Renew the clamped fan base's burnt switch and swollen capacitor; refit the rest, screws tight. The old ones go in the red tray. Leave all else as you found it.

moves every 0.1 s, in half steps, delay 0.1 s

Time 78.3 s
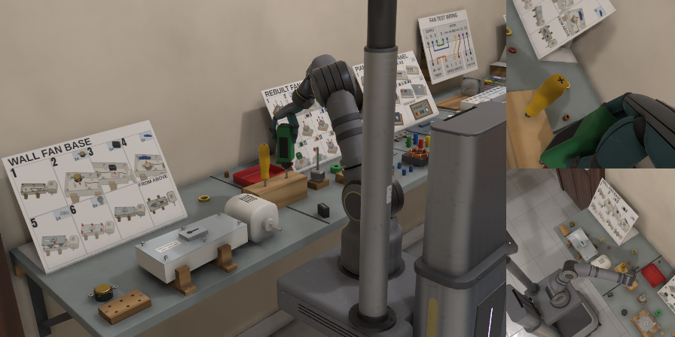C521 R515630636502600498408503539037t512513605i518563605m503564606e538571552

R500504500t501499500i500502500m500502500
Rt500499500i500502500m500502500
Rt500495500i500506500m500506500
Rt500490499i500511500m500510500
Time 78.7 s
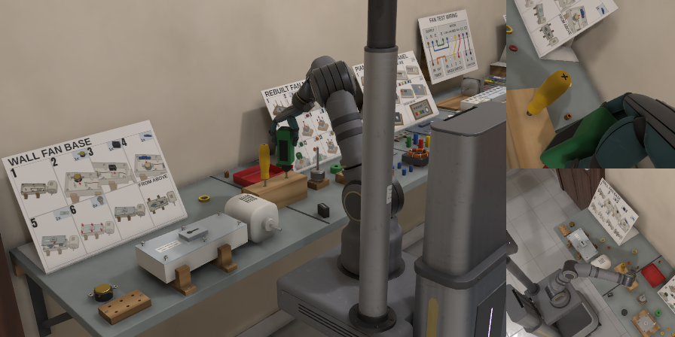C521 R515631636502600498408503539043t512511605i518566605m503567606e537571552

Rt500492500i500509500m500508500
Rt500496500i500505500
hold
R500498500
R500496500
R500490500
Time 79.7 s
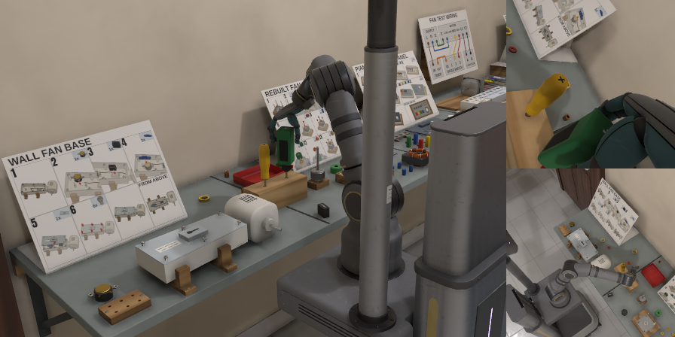C521 R515627636502600498408503539058t512504605i518575606m503575606e537571552

R474412464500506500500i500499500m501499500
R452436432500510500500t501513500i500492500m501495499
R433464403500514500500t500503500i500497500m500498500
R421484386500516500500t500511499i500493499m500495499
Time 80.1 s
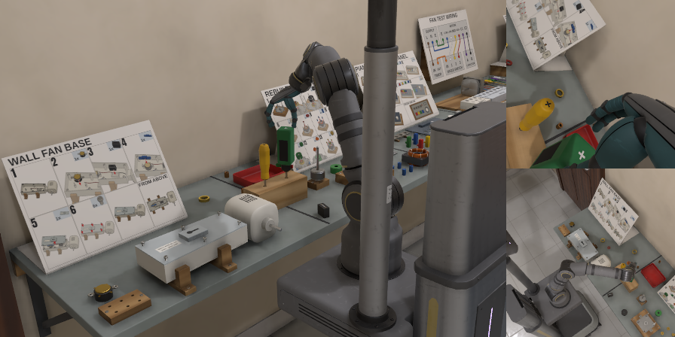C521 R510615630502600498409503542049t513509605i518571606m504572605e540566542

R418494380500516500500t500496500i500502500m499500500
R417500379500516500500i500502500m500501500
R417500379501516501500
R415500380501518501500m500501500
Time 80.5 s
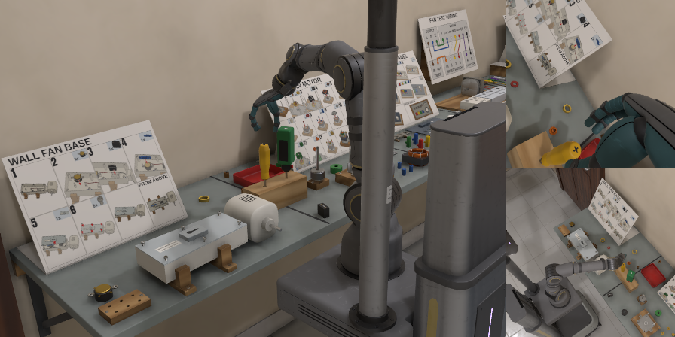C521 R498614611502600498414503550049t513509605i518570606m503571605e553562529

R415498380501518501500
R414498379501518501500
R415498380500518500500
R417502379499518501500
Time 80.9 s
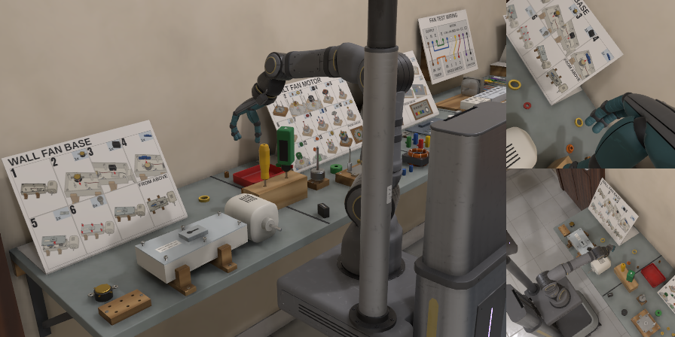C521 R485614593501600499419502558051t513507605i518571605m503571605e561562523

R418512380499518501500
R418524383500518503500
R421544389501516501500
R425564396500514500500
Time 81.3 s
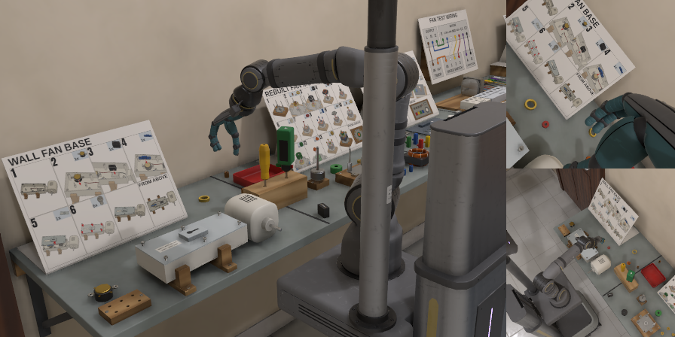C521 R472616574501600500425501566051t513507605i518571605m503571605e560562521

R434584404500514500500
R438596411499512501500
R443602418500512503500
R446600423500510503500
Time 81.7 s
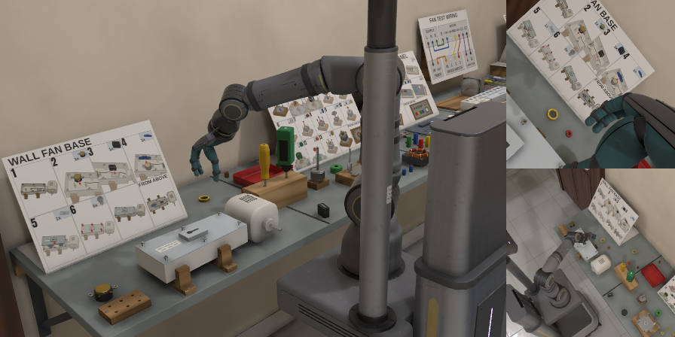C521 R461628559501600500430501571051t513507605i518571605m503571605e553561522

R456588436499510501500
R465568450499508501500
R478542468
hold
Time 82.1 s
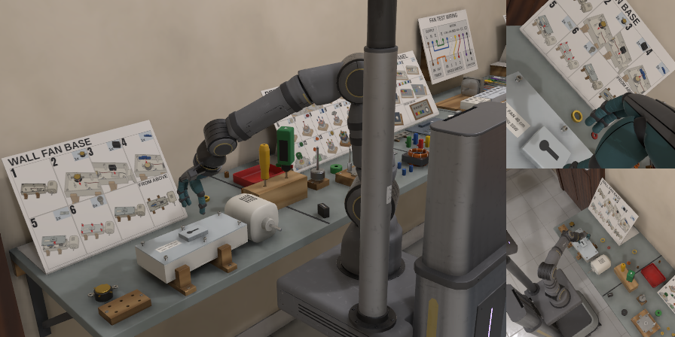C521 R454642549501600500433500575051t513507605i518571605m503571605e544562524

hold
hold
hold
hold
hold
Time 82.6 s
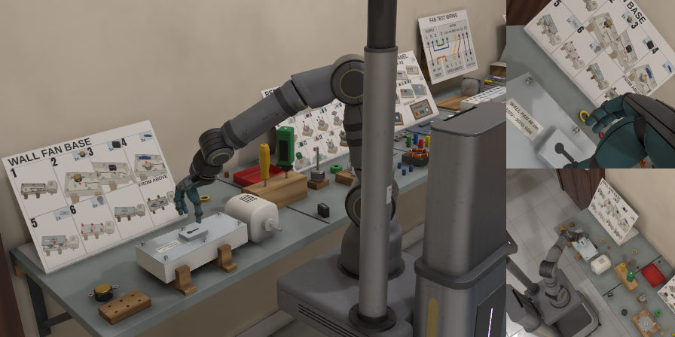C521 R453643547500600500434500575051t513507605i518571605m503571605e543562524

R502500504
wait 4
R501512501
R503528500500498500500
R503540500
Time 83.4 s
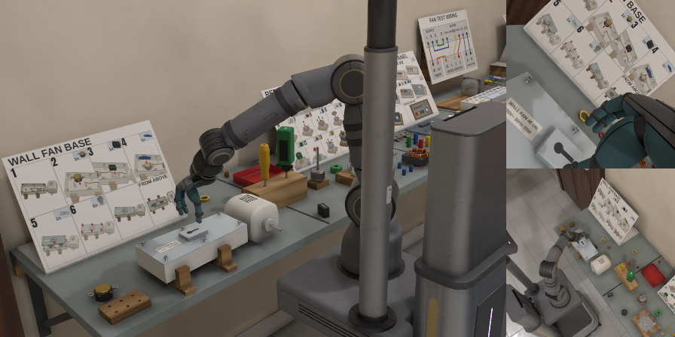C521 R453644547500600500434500575051t513507605i518571605m503571605e543562524

R503546500
R501544501
R501540501t500502500i500497500m500497500
R501530501t500504500i500495500m500495500
